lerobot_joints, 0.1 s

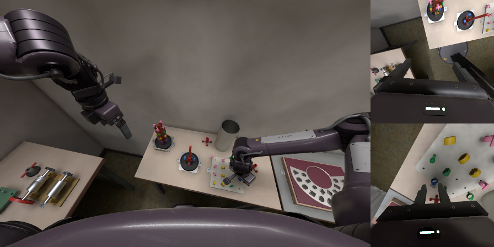R joints 82 48 -131 114 -67 -30 -147, 309 -304 63, -1 -33 -94, 82 54 -20, 29. L joints 152 49 -136 124 -75 33 124, 394 241 404, 0 0 -100, -50 -87 0, 110. Torso joints 852. Base. Camera 131 -1 757, 62 -1 -78, -2 -100 0
{"right_j1.pos": 82.4, "right_j2.pos": 47.5, "right_j3.pos": -130.6, "right_j4.pos": 113.6, "right_j5.pos": -67.3, "right_j6.pos": -29.9, "right_j7.pos": -147.1, "right_grip.pos": 27, "left_j1.pos": 152.1, "left_j2.pos": 49.2, "left_j3.pos": -135.8, "left_j4.pos": 124.4, "left_j5.pos": -75.0, "left_j6.pos": 33.2, "left_j7.pos": 123.8, "left_grip.pos": 100, "t1.pos": 851.9, "forward.pos": 0.0, "left.pos": 0.0, "turn_left.pos": 0.0}

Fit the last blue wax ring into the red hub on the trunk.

{"right_j1.pos": 81.9, "right_j2.pos": 47.0, "right_j3.pos": -130.6, "right_j4.pos": 113.1, "right_j5.pos": -66.8, "right_j6.pos": -30.1, "right_j7.pos": -147.7, "right_grip.pos": 27, "left_j1.pos": 152.1, "left_j2.pos": 49.2, "left_j3.pos": -135.8, "left_j4.pos": 124.4, "left_j5.pos": -75.0, "left_j6.pos": 33.2, "left_j7.pos": 123.8, "left_grip.pos": 100, "t1.pos": 851.9, "forward.pos": 0.1, "left.pos": 0.0, "turn_left.pos": 0.0}
